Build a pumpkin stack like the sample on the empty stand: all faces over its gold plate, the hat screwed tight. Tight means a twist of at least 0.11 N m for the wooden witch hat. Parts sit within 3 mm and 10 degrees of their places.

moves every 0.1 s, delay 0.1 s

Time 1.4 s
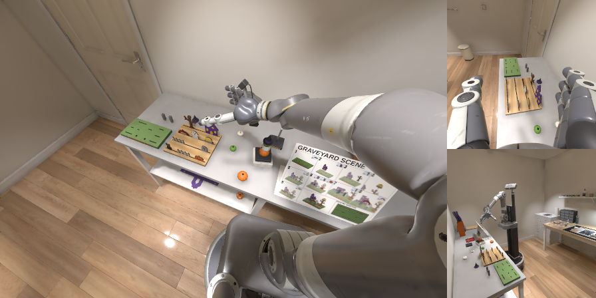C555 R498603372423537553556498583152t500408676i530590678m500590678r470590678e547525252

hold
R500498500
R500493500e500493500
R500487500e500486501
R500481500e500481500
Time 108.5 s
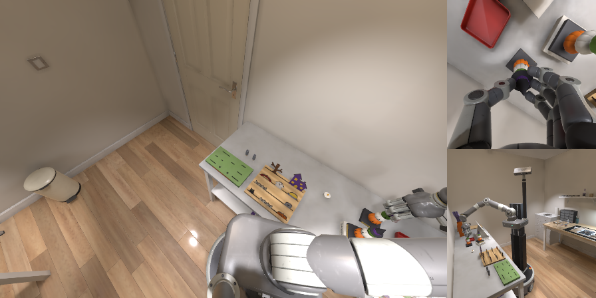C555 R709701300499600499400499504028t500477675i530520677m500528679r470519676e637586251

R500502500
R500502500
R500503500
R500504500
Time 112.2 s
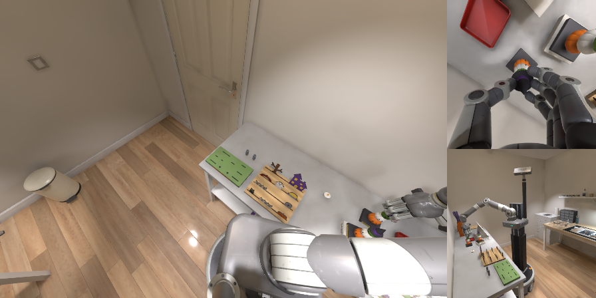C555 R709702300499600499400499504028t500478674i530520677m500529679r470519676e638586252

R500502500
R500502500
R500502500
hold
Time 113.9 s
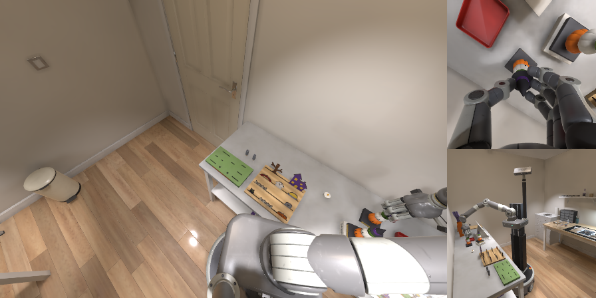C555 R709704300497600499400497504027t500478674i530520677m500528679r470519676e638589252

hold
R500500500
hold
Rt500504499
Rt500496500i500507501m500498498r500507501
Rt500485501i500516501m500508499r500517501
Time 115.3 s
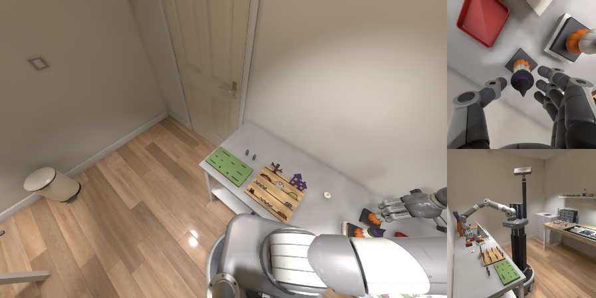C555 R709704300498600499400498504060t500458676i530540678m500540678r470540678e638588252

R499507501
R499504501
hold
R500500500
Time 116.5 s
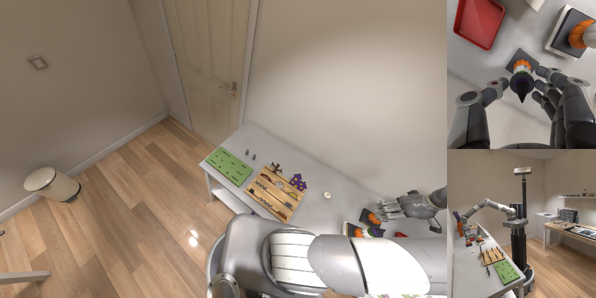C555 R709707300501600500401501517050t500463676i530534678m500536678r470534678e638588252

R500500499500540500500t500502500i500501500m500498500r500500499e496490518
R500500499500547500500t500504499i500499500m500496499r500499499e494487525
R500499500500550500500t500507498i500497499m500495498r500497499
R499499499500551500500
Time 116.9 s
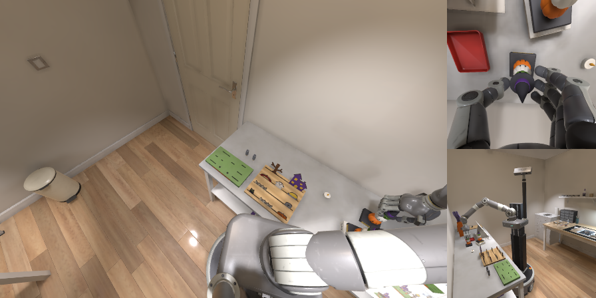C555 R709707300500600500431501572048t500465676i530533678m500536678r470532677e637584259

R499499499500551500500t500508498i500496499m500494499r500496500
R499499500500552500500i500497500m500492499
R499499501500553500500t500506499
R499499501500552500500t500507499i500498500m500491499r500498500
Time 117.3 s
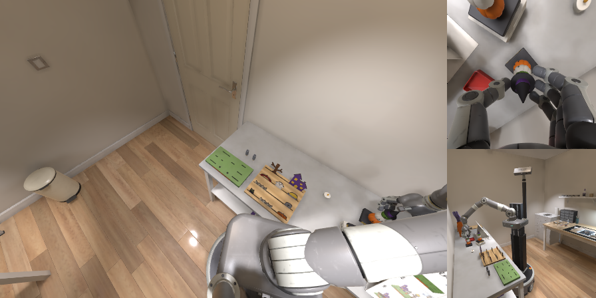C555 R709707300500600500504500600046t500467675i530530677m500536678r470528677e635582265

R499499500500552499500
R499499500500553499500
R499500501501554500500
R500500501501554500500t500506499
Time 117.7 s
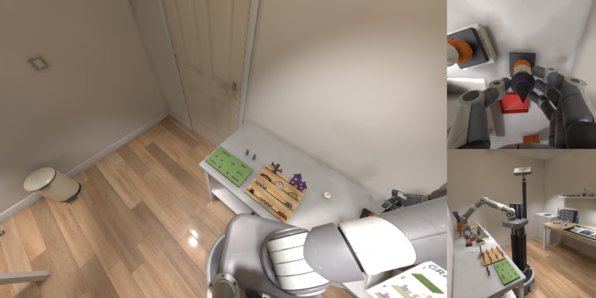C555 R708707300501600500575500566046t500467675i530528677m500536679r470527677e633580272

R500500501500555500500t500505499m500492498
R500500501500556500500i500501500r500501500e496500515
R500500501500556500500t500504499m500493498
R500500500500555500500m500494499
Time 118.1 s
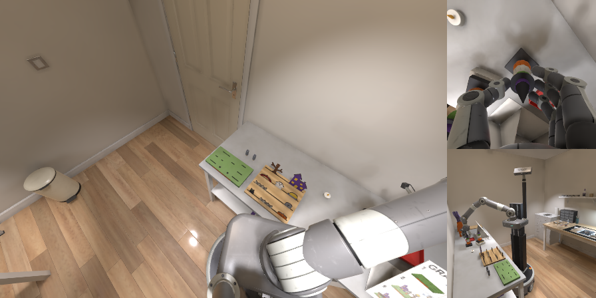C555 R708707300500600500599500486046t500466676i530529677m500536679r470527677e631580279

R500500500500555500500m500493499
R500500500500556500500t500505499
R500500500500555500500t500506499i500499500m500492499
R501500500500555500500
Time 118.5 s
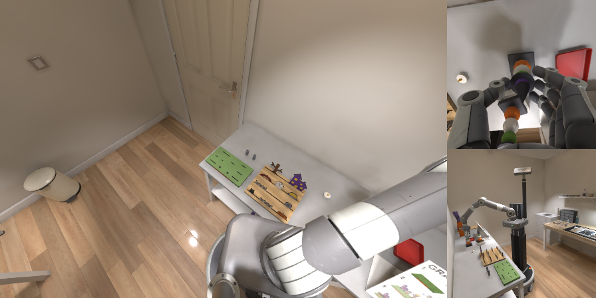C555 R708708301500600500554500416046t500466676i530529677m500536679r470528677e629581287

R501500500500556499500
R500500500500556499500t500505499
R500500499500555500500i500501500m500493498e495507516
R500500499500555500500t500504499
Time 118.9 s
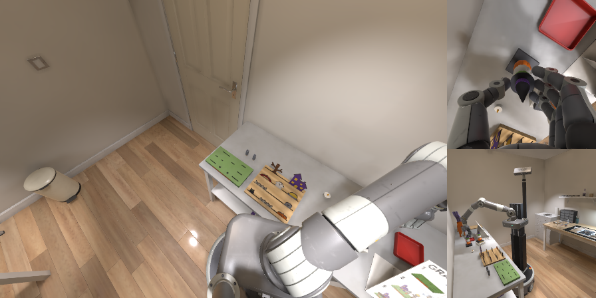C555 R709707301501600500472500404046t500466676i530528677m500536679r470528677e626584296

R500500499500555500500
R500500500500556500500m500494499
R500500500500552500500t500506498m500494499
R500500499500542500500t500507498i500499500m500493499r500499500
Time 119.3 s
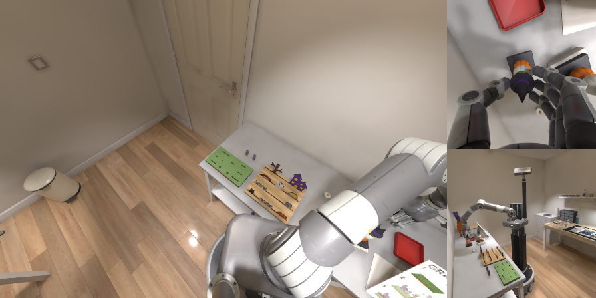C555 R709708300501600500409501458047t500465676i530529677m500535678r470528677e624588303

R500500500500529500500
R500500500500514500500
hold
R500499500500500500500
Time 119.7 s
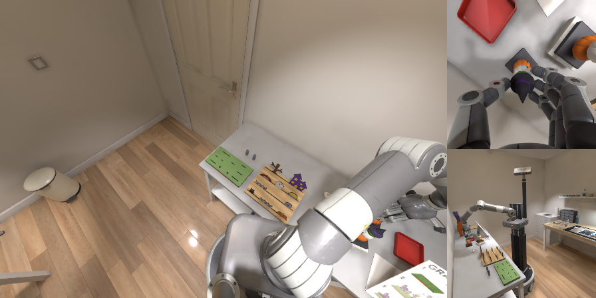C555 R709708300501600500400501494046t500466675i530528677m500536679r470527677e622591308

hold
R499500500500499500500t500503499m500495499
R499500500500498500500t500501500m500499500
R499499500500496500500t500499500i500501500m500501500r500501500
R499499500500494500500t500498500i500503500m500503500r500503500
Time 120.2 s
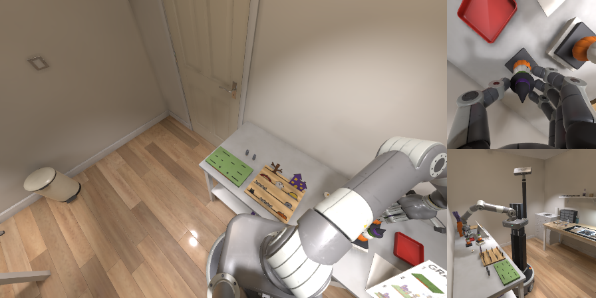C555 R709708300500600500400500491047t500465676i530528677m500536679r470527677e622591308

R499500500500487500500t500496500i500505500m500504500r500505500
R499500500500475500500t500494500i500509500m500506500r500510500e503492490
R499500500500463500500t500493500i500508501m500503500r500510501
R500500499499453500500t500496501i500507501
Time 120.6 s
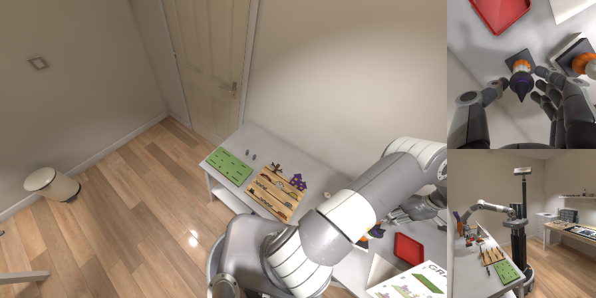C555 R709707300500600500407500463056t500461676i530535677m500540679r470534677e623589305

R500499500500448500500t500498500m500499499
R500499501500447500500r500502500
R500499500500447500500
R499500500500446500500
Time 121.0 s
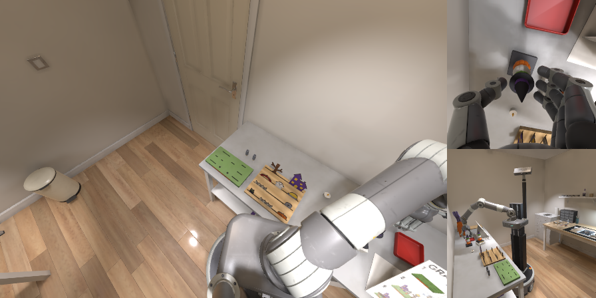C555 R709707300501600500462500408059t500458676i530539678m500540678r470539678e625585299

R500500500500447500500
R500500500500447500500e507494480
R499500500500446500500
R499499499500447500500
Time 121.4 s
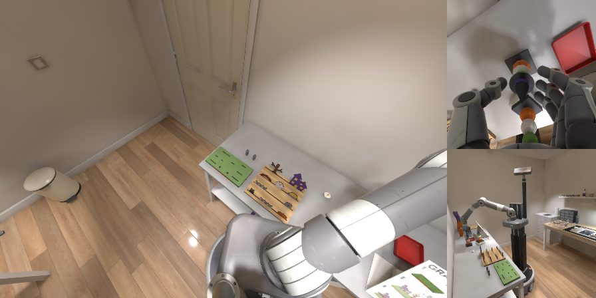C555 R709708300501600500542500409059t500458676i530540678m500540678r470540678e628582291

R499499500500447500500
R500500500500447500500
R500501499499447501500
R500500499499446501500
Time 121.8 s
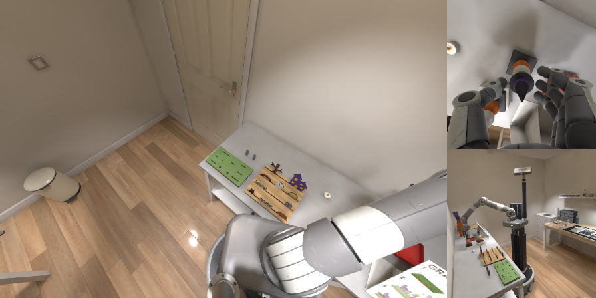C555 R709708300501600500595499470059t500458676i530540678m500540678r470540678e630580283

R499500500500447500500
R500500500500447500500
R500500500500447500500e506502480
R500500500500446500500
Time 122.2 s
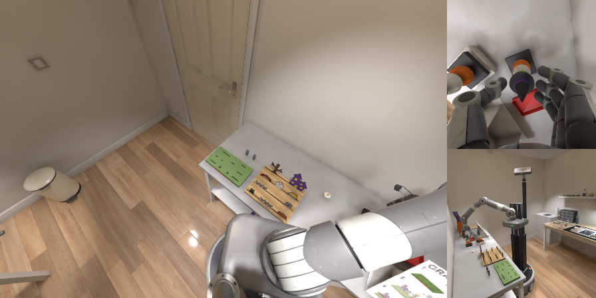C555 R709708300501600500587500550059t500458676i530540678m500540678r470540678e632580276

R500500499500447500500
R499500500500447501500
R500500500499446500500
R501500500500447500500
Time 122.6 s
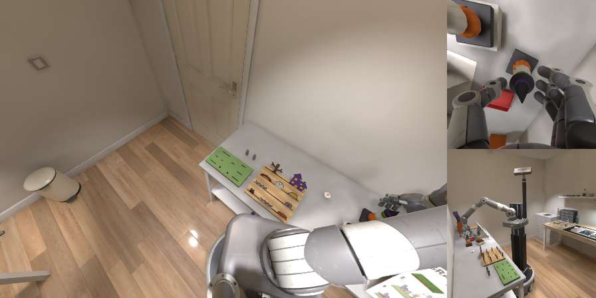C555 R709708300500600500522500598059t500458676i530540678m500540678r470540678e634581268

R500499500500447500500
R500499500500448500500
R500500500499449500500
R500501500499449500500
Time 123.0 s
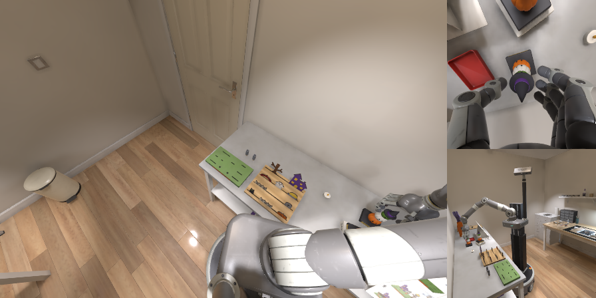C555 R709707300500600500444500583059t500458676i530540678m500540678r470540678e636583262

R500500500500451500500
R500499500500458500500e503506487
R500500500500468500500
R500501500500483500500
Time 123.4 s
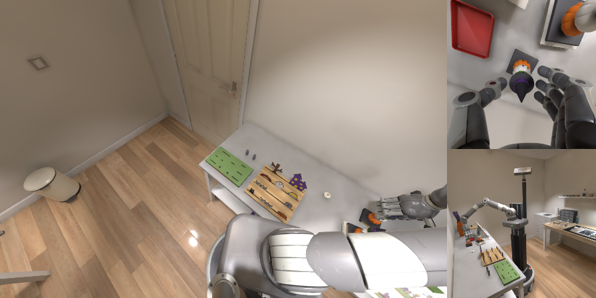C555 R709707300501600500404501528059t500458676i530540678m500540678r470540678e637585257

hold
hold
hold
R500499500500502500500t500505500i500495500m500495500r500495500
R500499500500504500500
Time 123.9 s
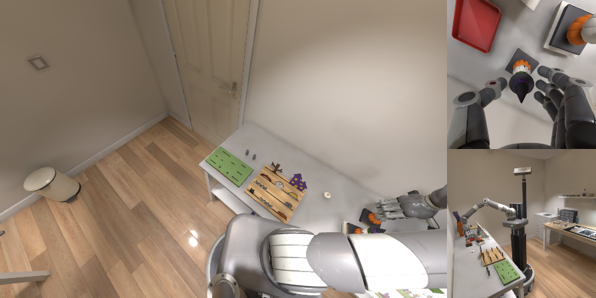C555 R709707300501600500402501519059t500458676i530540678m500540678r470540678e637586256

R500500500500506500500i500495500r500495500
R501500500500509500500t500505500i500495500m500495500r500495500
R501500499500518500500t500505500i500496500m500495500r500495500
R500500499500529500500t500501500i500499500m500499500r500499500
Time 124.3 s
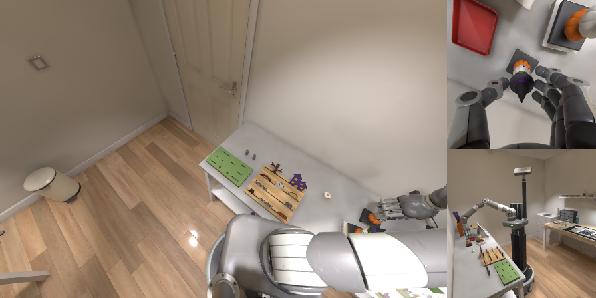C555 R709707300500600500404501528050t500463676i530534678m500536678r470535678e637585257

R500500500500540500500t500502500m500498500
R500500499500548500500t500505498i500499499m500496499r500499499
R499500499500551500500t500507498i500497499r500498499
R499499499500551500500m500495499
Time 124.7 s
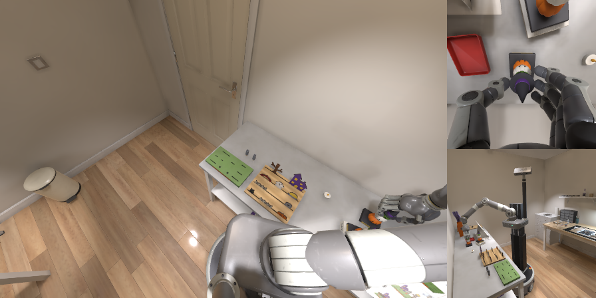C555 R709707300500600500435500576048t500465676i530533678m500536678r470533678e636584261

R499499500500552500500t500507499i500496500m500493499r500497500
R499500500500552500500m500492499r500497500
R499500500500552499500
R499499501500553499500t500507499i500498500m500491499r500498500e496495511
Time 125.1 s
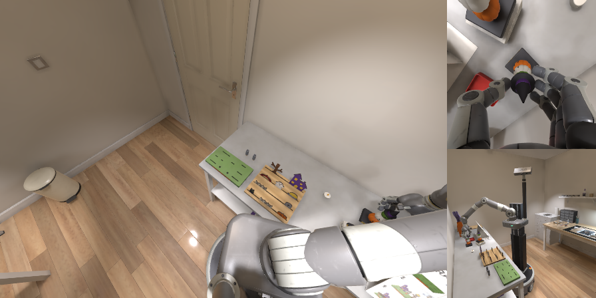C555 R709708300500600500510500600046t500467675i530529677m500536678r470530677e635582267

R499499501501554500500t500506499
R499500500501554500500t500506499m500492499
R499500501500554500500t500504499i500501500m500493498r500501500
R500500501500554500500t500502500m500494499
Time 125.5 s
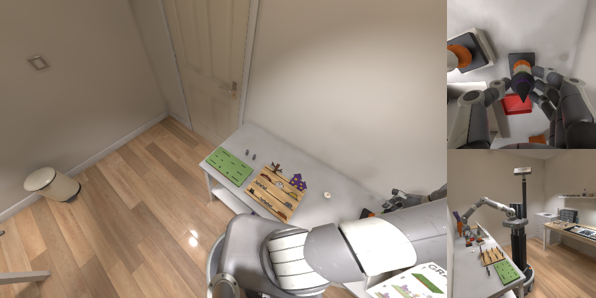C555 R708708300500600500580499560046t500467676i530527677m500536679r470528677e633580272

R500500501500554500500i500502501r500502501
R500500500500555500500t500502500
R500500500500556500500
R500500501500557500500i500501500m500495499
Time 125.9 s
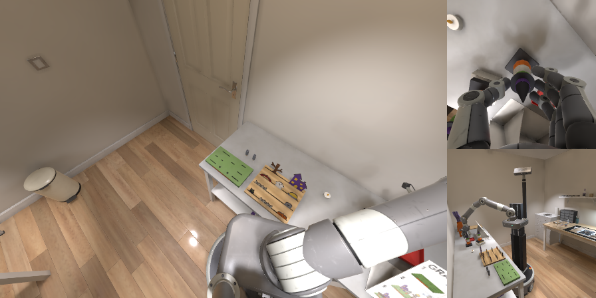C555 R708708300500600500598500480047t500466676i530529678m500536679r470530678e631580281

R500500500500557500500
R500500500500557500500t500502499
R500500500500557499500e495503516
R501500500500557499500
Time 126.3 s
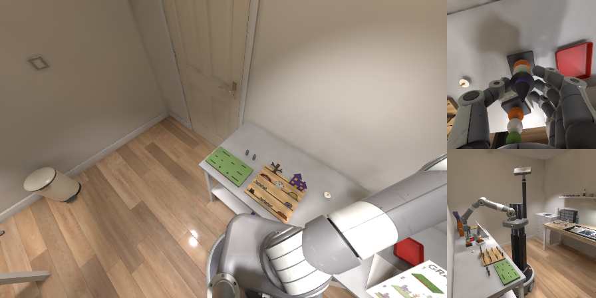C555 R708708301500600500547500412047t500466676i530530678m500536679r470530678e628582289

R501500500500557500500m500495499
R500500500500556500500t500505499i500499500m500495499r500499500
R500500500500556500500t500507499m500494499
R500500500500557500500i500498500
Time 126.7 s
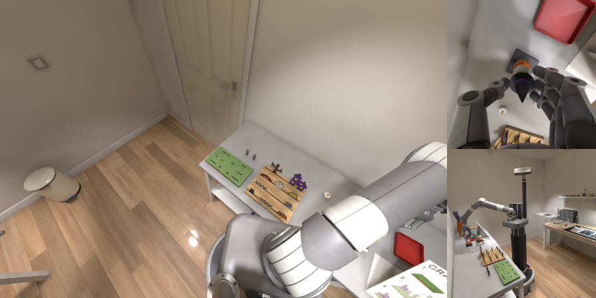C555 R709708300500600500462500408047t500465676i530530678m500535678r470530678e626584297

R500500500500554500500
R500500499500545500500t500505499
R500500499500533500500t500504499i500501500m500494499
R500500499500518500500t500503499m500495499r500501500
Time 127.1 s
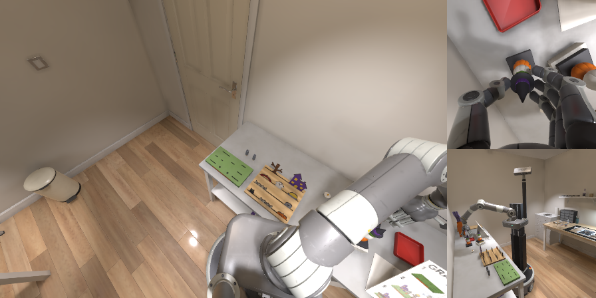C555 R709708300500600500407500463046t500466676i530528678m500535679r470529678e623589304

Rt500502500i500502500
Rm500496499
hold
Rt500502500
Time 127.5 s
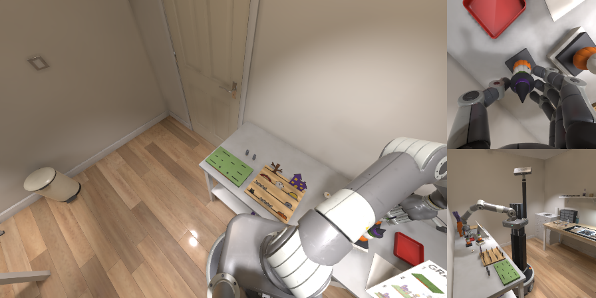C555 R709708300500600500402500478047t500465676i530530678m500536679r470530678e623590306

R499500500500498500500t500501500m500499500
R499500500500496500500t500499500m500501500r500501500
R499500500500494500500t500498500i500502500m500503500r500502500
R499500500499489500500t500496500i500504500m500504500r500504500
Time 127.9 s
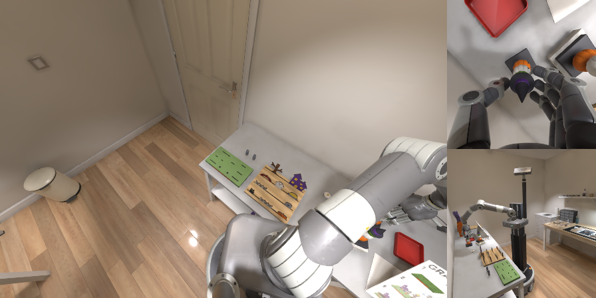C555 R709708300500600500403501474049t500464676i530530678m500536679r470530678e623589306

R499500500499478500500t500495500i500506500m500505500r500506500
R499500500500465500500t500493499i500509500m500504500r500508500
R500499500500453500500i500507500m500501500e506488482
R500499500500446500500t500497500
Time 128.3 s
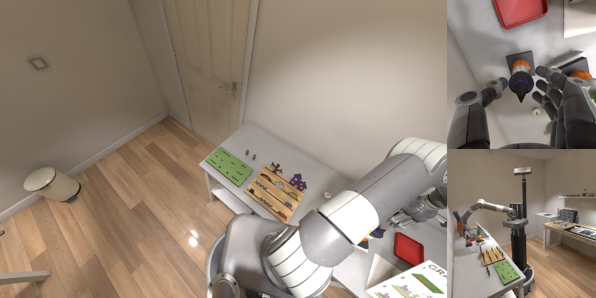C555 R709708300501600500423500437059t500459676i530537678m500541679r470537678e624588303

R500499500500444500500r500502500
R500500500500444500500t500501500
R500500500500444500500t500501500
R500499500500444500500
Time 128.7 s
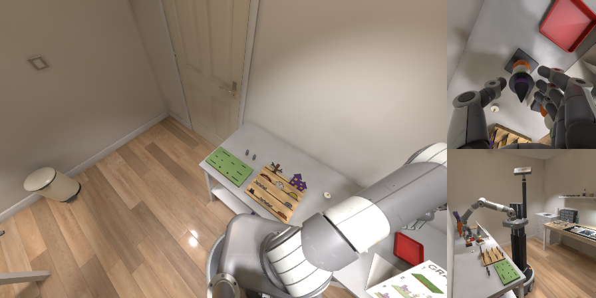C555 R709708300501600500498500400060t500457676i530540678m500540679r470540678e627583295

R499500500500444501500
R499500500500443501500
R500500500500444500500
R500499500500444500500e506497479
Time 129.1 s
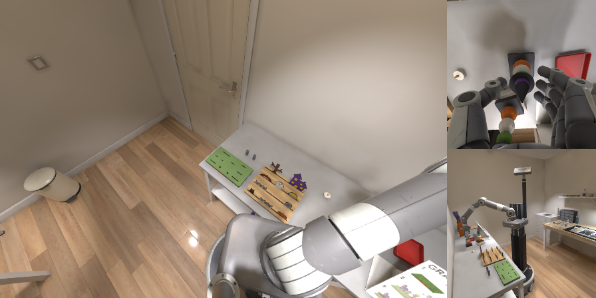C555 R708708300500600500576500434060t500458676i530540678m500540679r470540678e629581287

R499499500500443500500
R500500499500444500500
R500501499500445500500
R500500500500446500500
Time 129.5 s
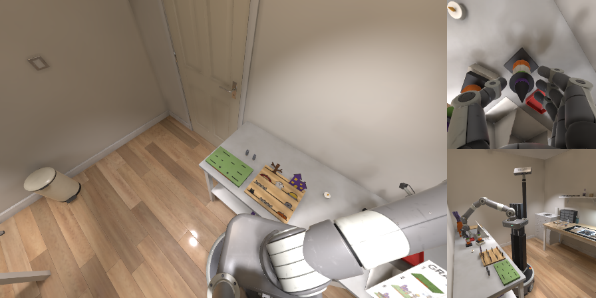C555 R709708300501600500599499515060t500458676i530540678m500540679r470540678e632580278

R499500500499447500500
R499500499499447500500
R500500500500446501500
R500500500500446501500
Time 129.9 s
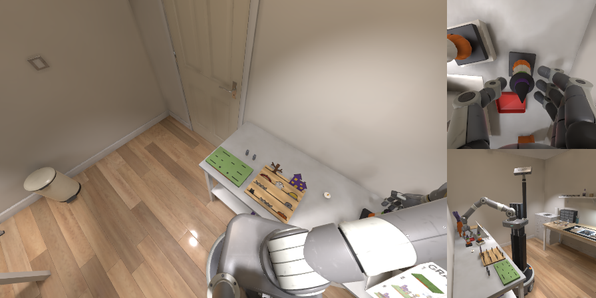C555 R708708300501600500555500583060t500458676i530540678m500540679r470540678e633580271

R500500500500447500500
R500500500500448500500e504505483
R500500500500449500500
R501500499500449500500
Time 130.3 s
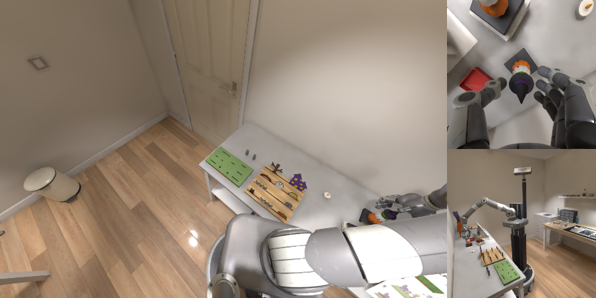C555 R709708300500600500477500597060t500458676i530540678m500540679r470540678e635582264

R500500500500449500500
R500500500500449500500
R500500501500451500500e504509482
R500500500500459499500
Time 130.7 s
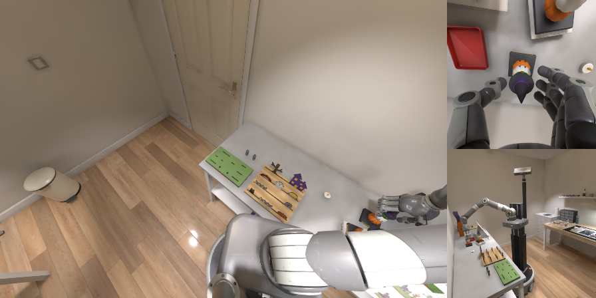C555 R709708300500600500415500552060t500458676i530540678m500540679r470540678e637584259

R501500499500469499500
R500499501500484500500
hold
hold
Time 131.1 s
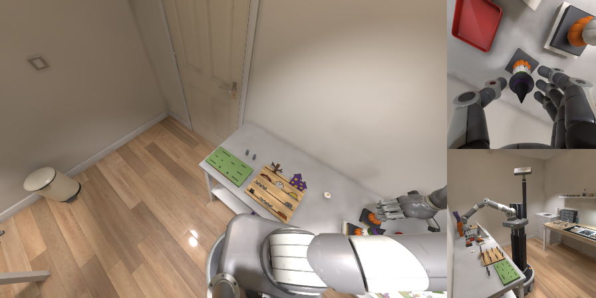C555 R709708300500600500401500517060t500458676i530540678m500540679r470540678e638587254

hold
R500500500500502500500t500505500i500495500m500494500r500495500
R500500500500504500500
R500500500500506500500t500505500i500495500r500495500
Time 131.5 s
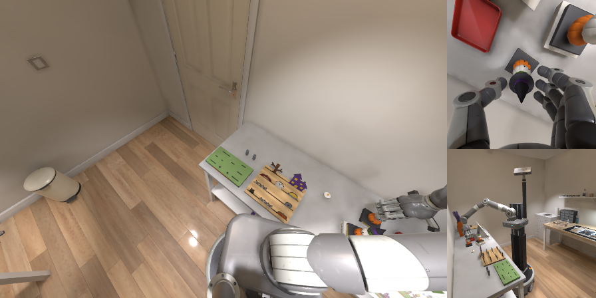C555 R709708300500600500402500519056t500459676i530538678m500538679r470538678e638587255

R501499499500509500500t500505500i500495500m500494500r500495500e500500499
R501499499500518500500t500501500i500499500m500498500r500499500
R500500499500529500500t500503499i500499500m500497499r500499500
R500500500500540500500t500506498i500498499m500495498r500498499e496492515
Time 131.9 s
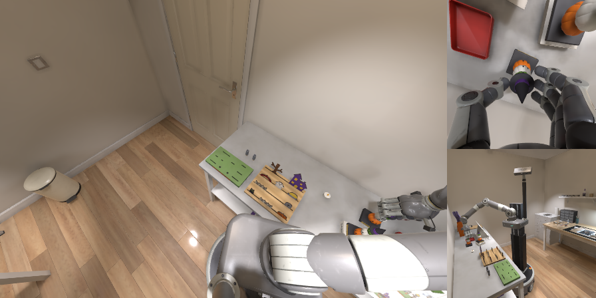C555 R709708300500600500408500540049t500463676i530534678m500535679r470533678e638587255

R500500500500548500500t500508498i500497499m500494498r500497499
R500499500500551500500
R500499499500551500500t500507499i500497500m500492499r500497500
R499499499500552500500t500507499r500497500
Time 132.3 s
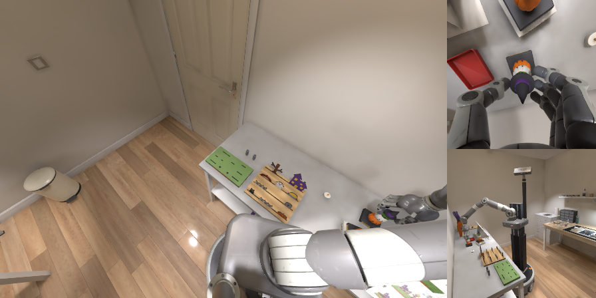C555 R709708300500600500459500591046t500466675i530531677m500535678r470531677e636584261

R499499500500552500500i500497500m500490499
R499499500500552500500m500489498r500498500
R499500500500553500500t500507499r500498500
R499500500500554500500t500505499m500491498r500499500
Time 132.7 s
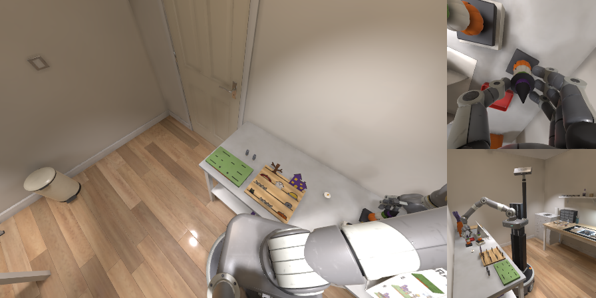C555 R708708300500600500537500593046t500467675i530529677m500536679r470528677e634581267

R499499500500554500500
R499500500500554500500t500503499i500501500m500492498r500502500
R500500500500554500500t500502500e496499514
R500500500500554500500i500502501m500493499
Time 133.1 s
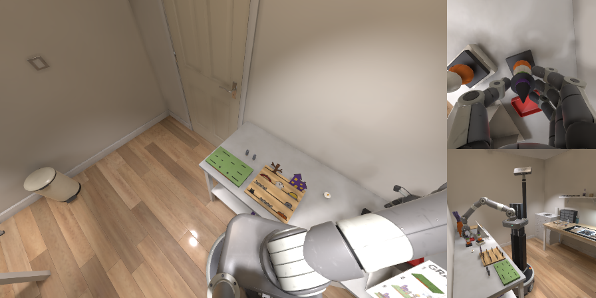C555 R708708300500600500594500534046t500466676i530529677m500536679r470528677e632580275

R499500500500555500500m500493499
R499500500500557500500t500504499m500492499
R499500501500557500500i500499500
R500500500500557500500
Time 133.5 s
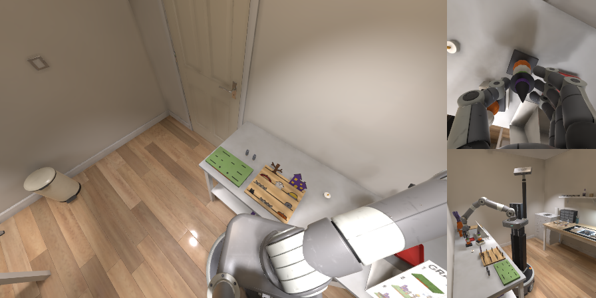C555 R708708300500600500587500451046t500466676i530530678m500535679r470530677e630580282

R500500500500557500500i500499499
R500500500500557500500m500493498e494503516
R500500500500557500500
R500500500500557500500i500501500
